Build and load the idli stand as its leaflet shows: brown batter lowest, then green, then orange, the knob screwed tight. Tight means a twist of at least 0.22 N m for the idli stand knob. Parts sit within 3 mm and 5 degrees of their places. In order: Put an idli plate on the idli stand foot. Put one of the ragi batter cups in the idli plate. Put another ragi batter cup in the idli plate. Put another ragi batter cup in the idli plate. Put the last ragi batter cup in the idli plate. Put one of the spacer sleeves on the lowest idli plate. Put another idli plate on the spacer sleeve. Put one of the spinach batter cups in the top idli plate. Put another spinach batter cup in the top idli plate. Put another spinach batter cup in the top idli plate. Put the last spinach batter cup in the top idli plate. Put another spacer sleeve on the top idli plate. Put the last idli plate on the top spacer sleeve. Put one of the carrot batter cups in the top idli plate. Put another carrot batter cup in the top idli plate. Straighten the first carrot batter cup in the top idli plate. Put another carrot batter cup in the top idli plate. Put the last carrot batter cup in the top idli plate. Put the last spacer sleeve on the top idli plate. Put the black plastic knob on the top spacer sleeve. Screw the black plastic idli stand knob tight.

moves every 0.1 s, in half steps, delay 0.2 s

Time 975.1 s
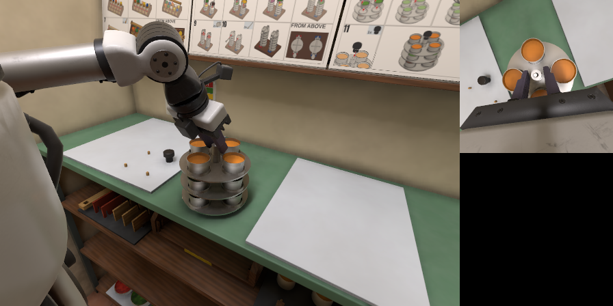C529 R494556359533585542579500439029e393522301

R447486528487502510500
R439500551482502514523
R433512564479502517500
R434522570478500520500
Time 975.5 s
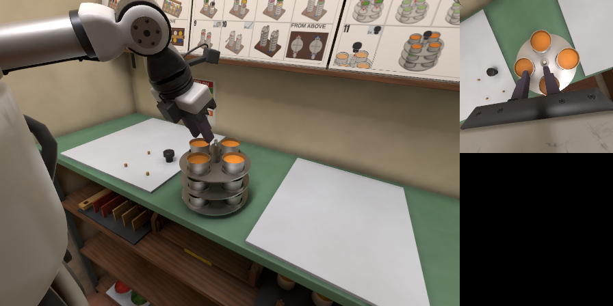C529 R484550362528589535578500437029e392518297

R437530573478500520500
R443538571478500520500
R447546571478498520500
R451552570479498517500
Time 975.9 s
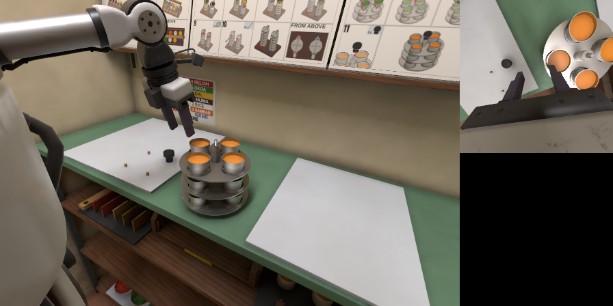C529 R471554375517596521577500437052e396515303

R455558564483500516500
R461560557486500514500
R475554540491498510500
R489542520496498506500
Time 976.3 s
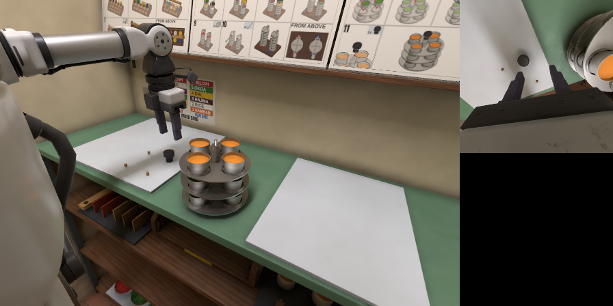C529 R459567391504600503578499437052e406516317

R495524509
R497508503
hold
hold
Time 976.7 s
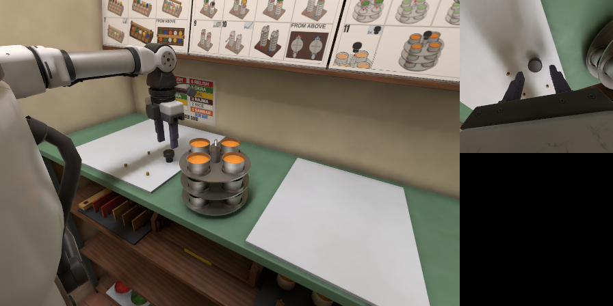C529 R456574395500600500578500438052e408518319

hold
R501520502500506500494
R500540504500510500500
R502548504500508500500
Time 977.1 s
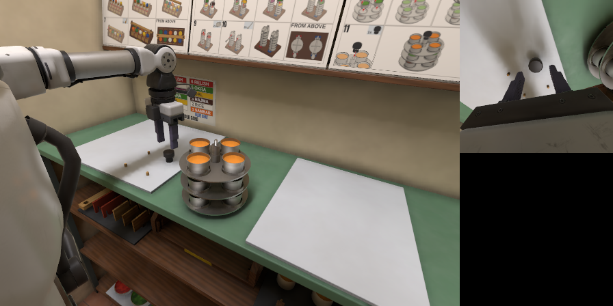C529 R456576395500600500577500436052e408519319

R501542502
R500526500
R500512500
hold
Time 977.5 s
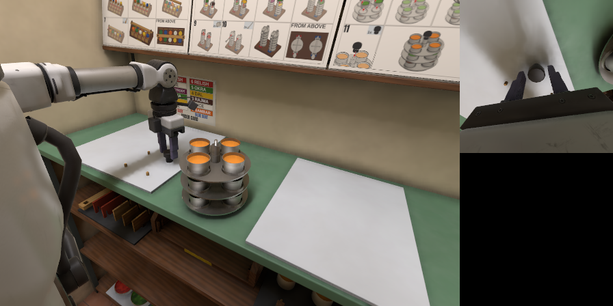C529 R456584396500600500575500434046e408523320

hold
R500500500500500500473
hold
hold
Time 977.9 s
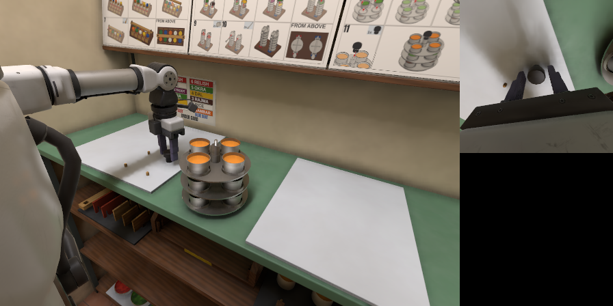C529 R456585396500600500575500434039e408524320

hold
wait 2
R501476497
R505450496
R517434484500498500500
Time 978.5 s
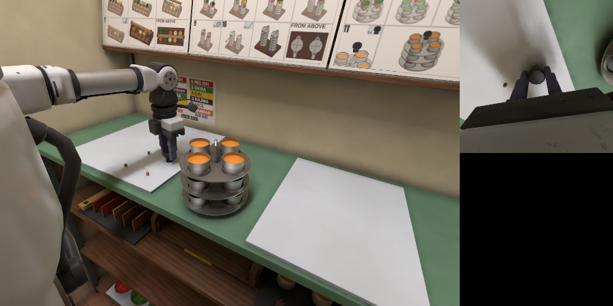C529 R456583396500600500575500434032e408523320

R530430468e497470493
R541428457500496500500
R549428450
R554430448498496501500
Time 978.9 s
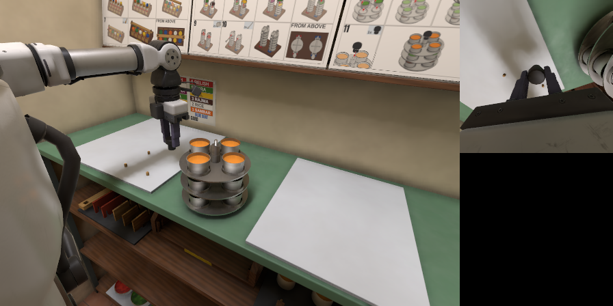C529 R462568390500600501576501435032e408516318

R555430445498496501500
R559432444500496500500
R558436442499496498500
R560440441497496499500
